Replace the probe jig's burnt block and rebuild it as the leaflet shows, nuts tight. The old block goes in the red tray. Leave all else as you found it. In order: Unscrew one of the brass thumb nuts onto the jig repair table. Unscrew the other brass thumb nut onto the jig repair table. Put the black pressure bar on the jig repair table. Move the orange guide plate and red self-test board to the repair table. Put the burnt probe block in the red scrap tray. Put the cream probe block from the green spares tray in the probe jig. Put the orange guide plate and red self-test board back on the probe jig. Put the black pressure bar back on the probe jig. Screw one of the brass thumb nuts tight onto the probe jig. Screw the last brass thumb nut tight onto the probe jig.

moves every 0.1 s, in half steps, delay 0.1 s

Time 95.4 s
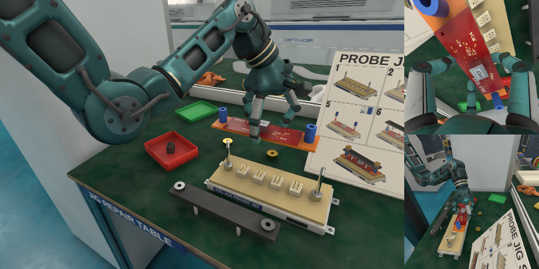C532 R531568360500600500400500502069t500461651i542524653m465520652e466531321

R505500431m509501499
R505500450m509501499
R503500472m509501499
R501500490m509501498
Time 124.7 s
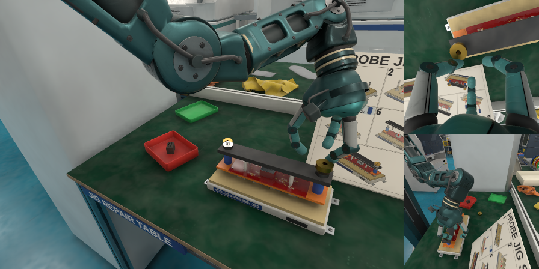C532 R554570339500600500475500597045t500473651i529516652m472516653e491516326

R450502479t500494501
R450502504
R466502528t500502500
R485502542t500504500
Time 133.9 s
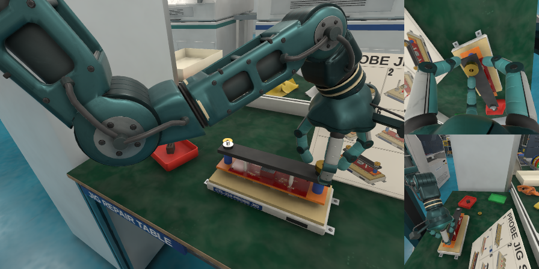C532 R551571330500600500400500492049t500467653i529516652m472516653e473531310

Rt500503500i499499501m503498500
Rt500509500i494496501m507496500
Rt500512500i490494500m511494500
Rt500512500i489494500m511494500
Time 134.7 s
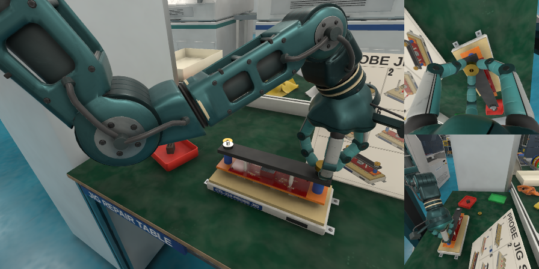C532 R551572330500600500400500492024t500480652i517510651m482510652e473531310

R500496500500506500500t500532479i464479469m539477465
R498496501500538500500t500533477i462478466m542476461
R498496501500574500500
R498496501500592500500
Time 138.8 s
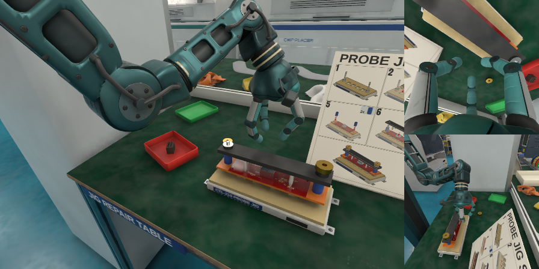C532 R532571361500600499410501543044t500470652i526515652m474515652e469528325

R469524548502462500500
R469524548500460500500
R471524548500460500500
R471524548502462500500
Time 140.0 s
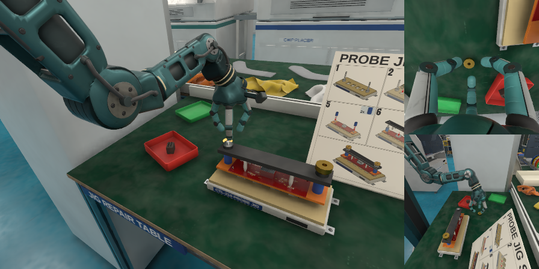C532 R513586391500600499408500460044t500470652i526515652m474515652e460530330

hold
R500500500
hold
hold
hold
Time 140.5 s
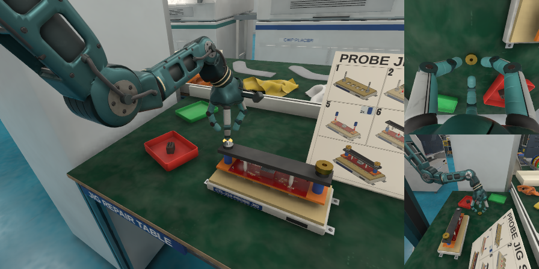C532 R511588394500600500411500455044t500470652i526515652m474515652e460529330

R500512500
R500524500
R502536499
R502540499
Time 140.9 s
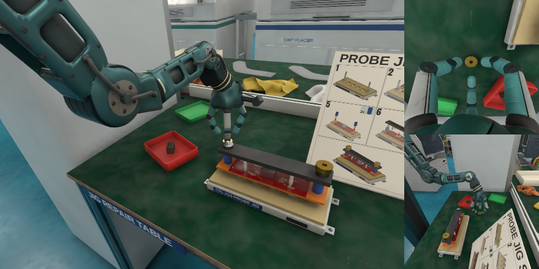C532 R511591394500600500411500455044t500470652i526515652m474515652e460529330

R502534499
R502522500
R500512500
hold
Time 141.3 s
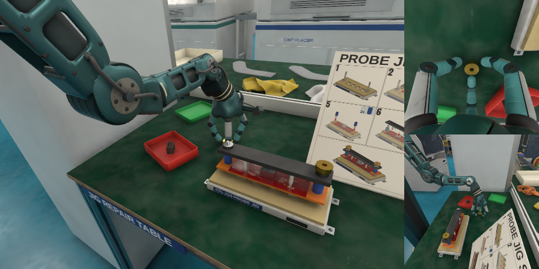C532 R512598394500600500411500455044t500470652i526515652m474515652e461529331

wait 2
Rt500502500i498499500m502499500
Rt500507500i493496500m507496500
Rt500511500i490494500m510494500
Rt500508500i493496500m507496500
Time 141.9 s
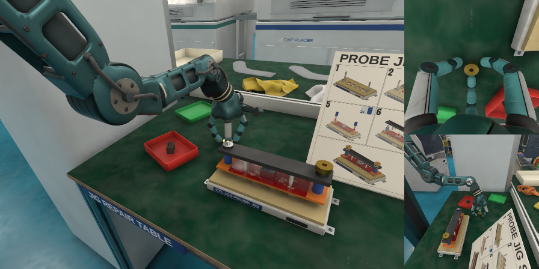C532 R512598394500600500411500455039t500472652i524514652m476514652e461529331

Rt500503499i495497498m505497498
Rt500507497i490494495m510494495
Rt500512494i484491491m516491491
hold
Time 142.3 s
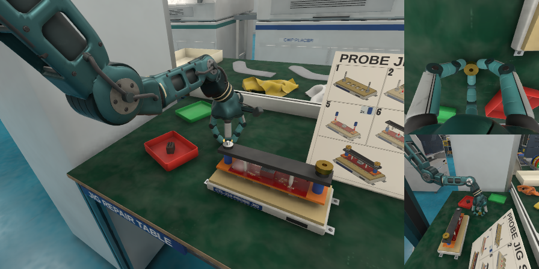C532 R511598394500600500411500455025t500479652i518510652m482510652e461529331

Ri486492493
Rm514492493
R500496500
R500484500
R500468500
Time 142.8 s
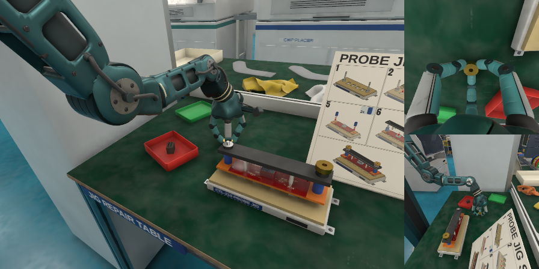C532 R512598394500600500411500455023t500480651i517510651m483510651e461529331

R500442500
R500420498
R500406492
R499404479500498500500
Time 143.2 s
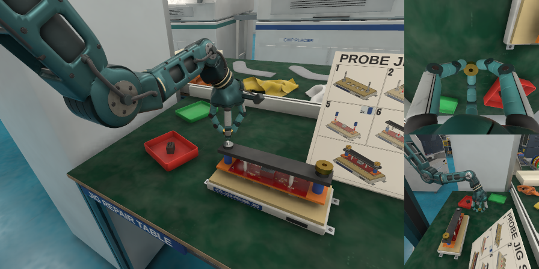C532 R512586394500600500411500455023t500480651i517510651m483510651e460530330

R496420450
R493442422
R492470403
R492490397
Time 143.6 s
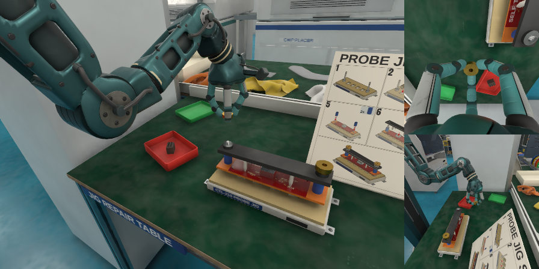C532 R511569384501600501411501454023t500480651i517510651m483510651e458532324

R492500397498498501500
R493500407
R495500431
R497502456
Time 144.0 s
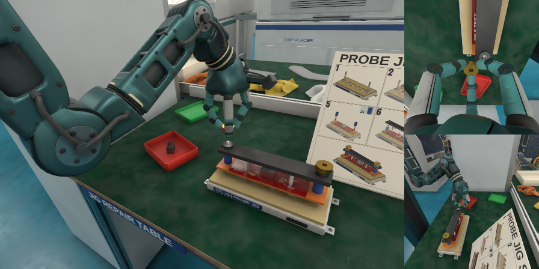C532 R509568363500600501412500453023t500480651i517510651m483510651e452536311

R499502479i487491493m513491493
R500500494i487491493m513491493
Ri487491493m513491493
Ri487491493m513491493
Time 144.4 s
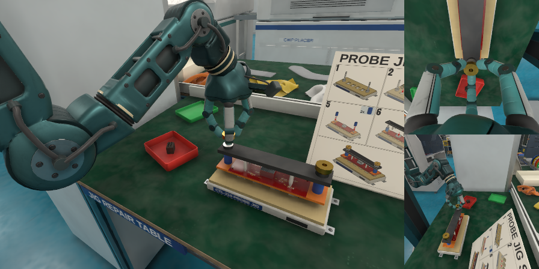C532 R509568357500600500412500453023t500480651i517510651m483510651e449537307

Ri487491493m513491493
R500504498i488491493m513491493
R499510498i488491493m513491493
R499512498i488491493m513491493
R498510500i488491493m513490493
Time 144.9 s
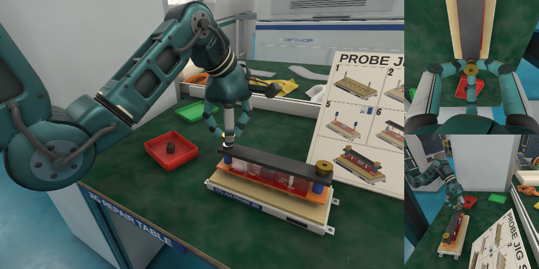C532 R509569356500600500412500453023t500480651i517510651m483510651e449537307

R500506500i488491493m513490493
Ri488491493m513490493
Ri488491493m513490493
Ri488491493m513490493
R500500498500504500500i488491493m513490493
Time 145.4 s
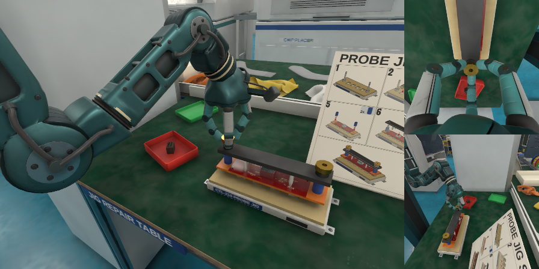C532 R509570357500600500412500453023t500480651i517510651m483510652e448537306

R500500498500530500500i488491494m513490493
R500500498500558500500i488491494m513490493
R500500500500572500500i488491494m513490493
R500500500500574500500i488491494m513490493
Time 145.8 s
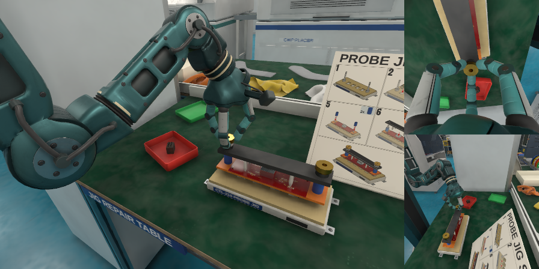C532 R509570357500600500402500479023t500480651i517510651m483510652e449537308

R500502498500574500500i488491493m513490493
R500502498498572500500i488491493m513489493
R500500498498572501500i488491493m513489493
R502500499500568502500i489491493m513489492
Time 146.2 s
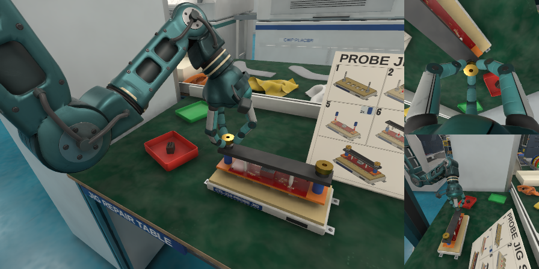C532 R509570357501600500405500532023t500480651i516509651m483510652e452536313

R502500499500544500500i489491493m513489492
Ri488491493m513489492
Ri488490493m513489493
Ri488490493m512489493
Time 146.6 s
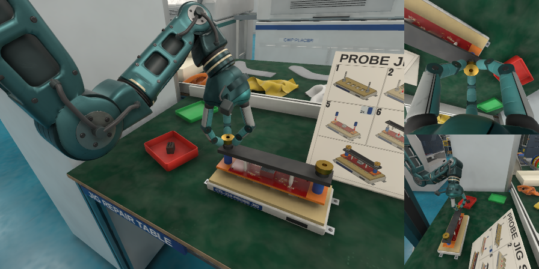C532 R509570357501600500417500556023t500480651i517510651m483510652e455534317

Rt500508497i491493496m510492495
R500500498t500503499i497497499m503497499
R498500500t500499500i501500500m499500500
R493502502t500499500
R488502505t500498500i502501500m499501500
R485500509t500498500i502501500m498501500
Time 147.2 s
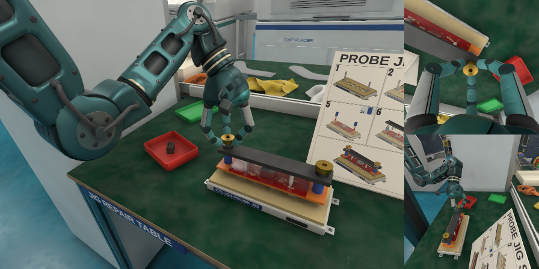C532 R508570357501600500417501556027t500477652i518510652m481511652e455534318

R481500510t500496499i506504500m494503500
R471500499t500492499i509505500m491505500
R459500490t500494499i508505501
R455500499t500497499m495503500
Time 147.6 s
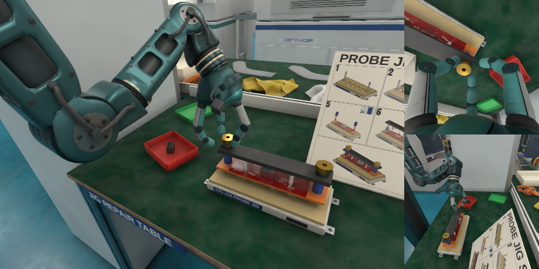C532 R504570357501600500417501556045t500465653i524514652m475514652e453535317

R460500519
R476500537500500502500t500501500i502501500
R498500549
R523500545t500502500
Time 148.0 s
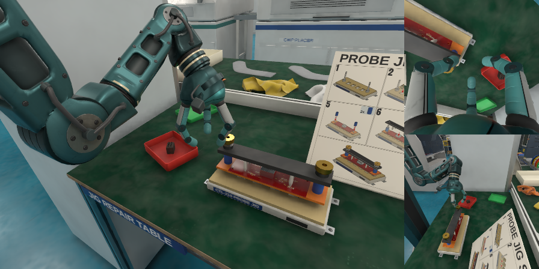C532 R496570360500600499418500557051t500464652i528516653m472516652e451535316

R547500533
R554502506t500495502
R549502480t500493502m499500500
R526502457t500491503
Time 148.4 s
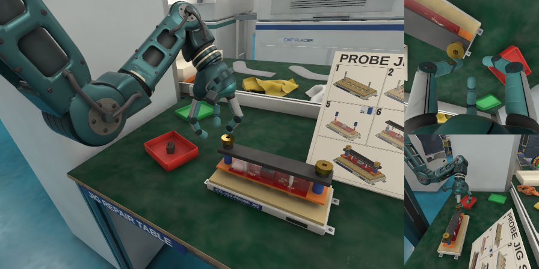C532 R504570366500600500417500556047t500471651i529517652m472516652e455533323

R501502447t500492502
R475502452
R462500472
R457500497t500503499
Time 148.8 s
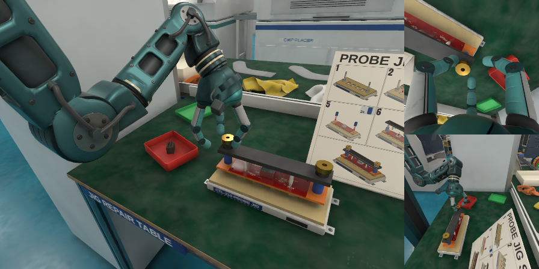C532 R503570357500600500417500556053t500462653i529517652m471517652e453535317

R463502522t500504499
R480502538t500504499
R498500547t500503500
R524498543t500503500
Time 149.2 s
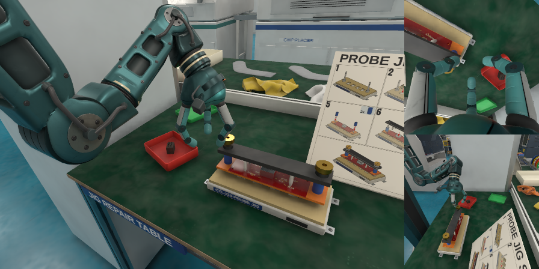C532 R496571361500600499418500557050t500467652i529517652m471517652e451535316

R545500532
R552502505t500496501
R547502479t500493502
R527502458t500492502
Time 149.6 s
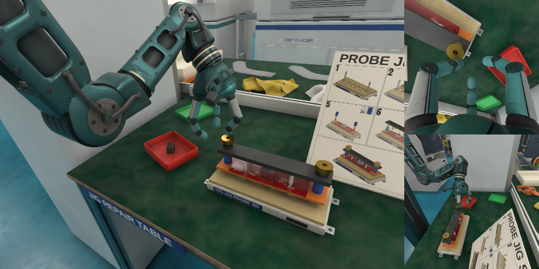C532 R504570366500600500417500556046t500473651i529517652m471517652e455533323

R503500447t500491503
R476500450t500494502
R459500469
R455502497t500502499
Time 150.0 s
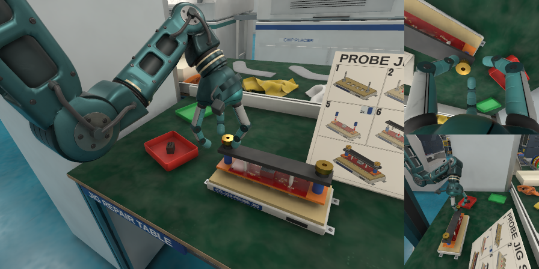C532 R504570357500600500417500556053t500463654i529517652m471517652e454535317

R463502522t500503499
R480502538t500503499
R501500546t500503499
R524498543
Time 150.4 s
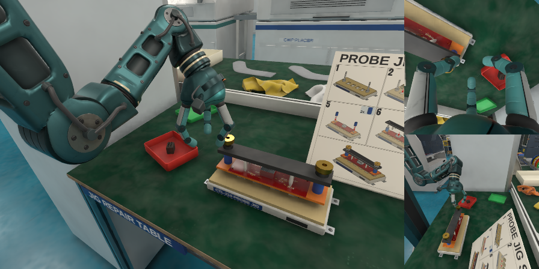C532 R496571361500600499417500556050t500467652i529517652m471517652e451535316

R544500530
R552502505t500496501
R549502480t500493502
R527502458t500492502
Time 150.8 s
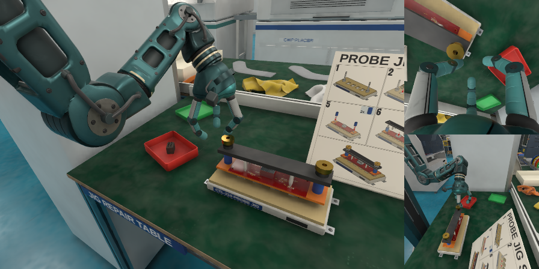C532 R504571366500600500417500556046t500473651i529517652m471517652e455533323

R501502447t500491502
R476502450t500494501
R460500469
R457500497t500502500
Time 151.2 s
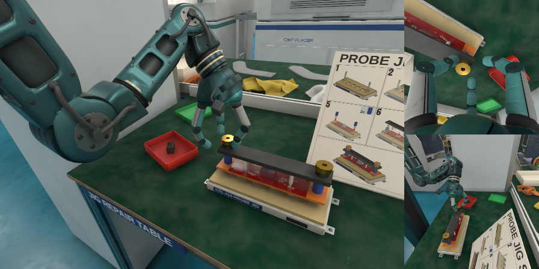C532 R504571357500600500417500556053t500463653i529517652m471517652e453535317

R462502519t500504500
R480502538
R500500548t500503499
R524498543
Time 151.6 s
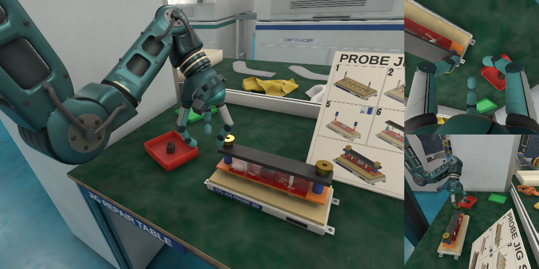C532 R497571361500600499417500556050t500468652i529517652m471517652e451535316

R544500530
R553502503
R547502479t500494502
R525502459t500492503
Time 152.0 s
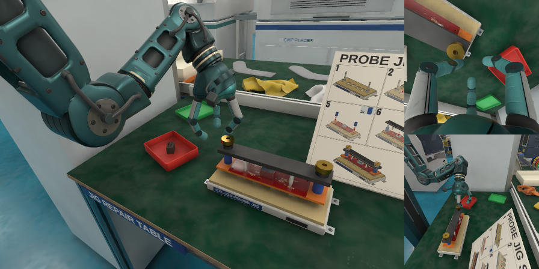C532 R504571366500600500417500556046t500473650i529517652m471517652e455533323

R505500450t500491503
R501502455t500494502
R509500473t500499500
R515500489t500502499
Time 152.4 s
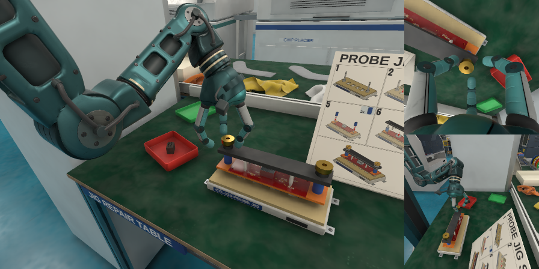C532 R507571358500600500417500556053t500463654i529517652m471517652e455534318

R514500495t500503499
R509500498t500503499
hold
hold
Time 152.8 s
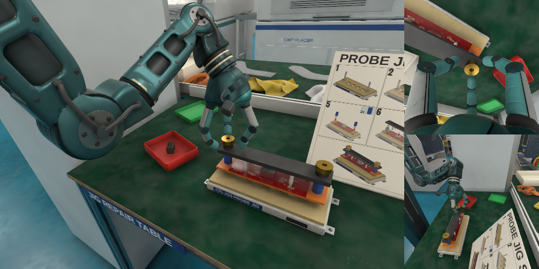C532 R509571357500600500417500556051t500465653i529517652m471517652e455534318

hold
hold
hold
hold
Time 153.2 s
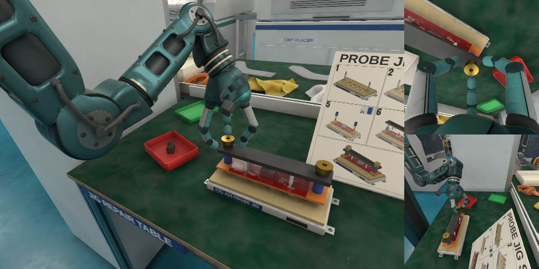C532 R509571357500600500417500556051t500466652i529517652m471517652e455534318

hold
R493500502
R488500507
R485502511
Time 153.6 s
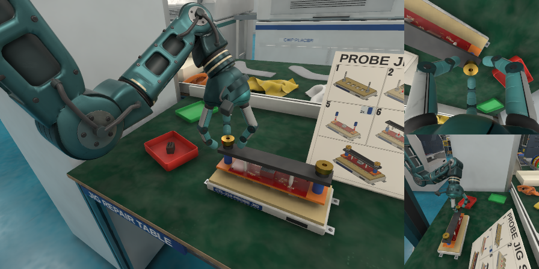C532 R508571357500600500417500556051t500466652i529517652m471517652e455534318

R482502508
R475500494
R465500485t500501500
R457500497
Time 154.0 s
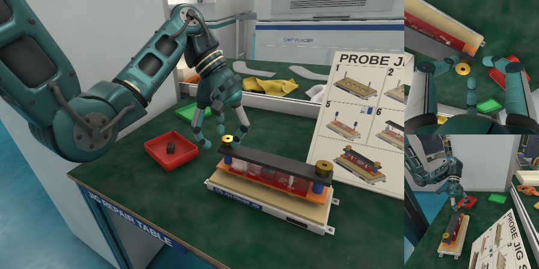C532 R504571357500600500417500556052t500464653i529517652m471517652e453535317

R460500519t500504499
R475500539
R498502549
R524500543
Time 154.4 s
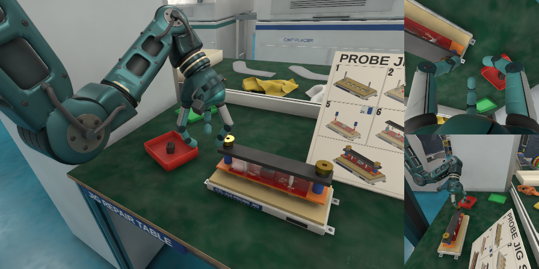C532 R497571361500600500417500556049t500468652i529517652m471517652e451535316

R544500528
R551500501t500496501
R545502479t500494502
R526502457t500492503
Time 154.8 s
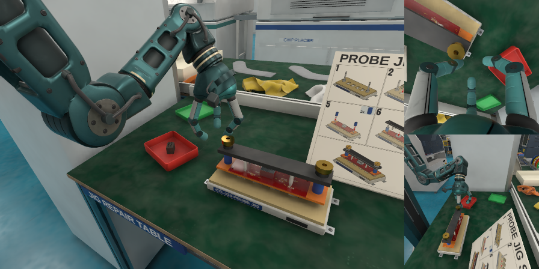C532 R504571366500600500417500556046t500473650i529517652m471517652e455533323

R503500447t500491503
R476502450
R459500469t500499500
R455500497t500502499
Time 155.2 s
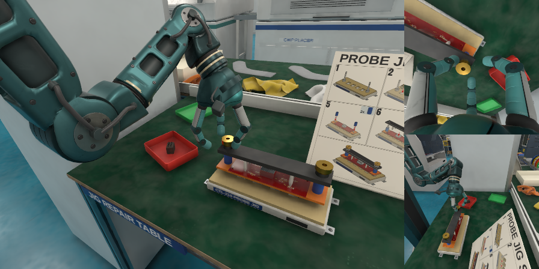C532 R504571357500600500417500556053t500463654i529517652m471517652e453535317

R462502519t500503499
R480502538t500503499
R500500548t500503499
R524498543
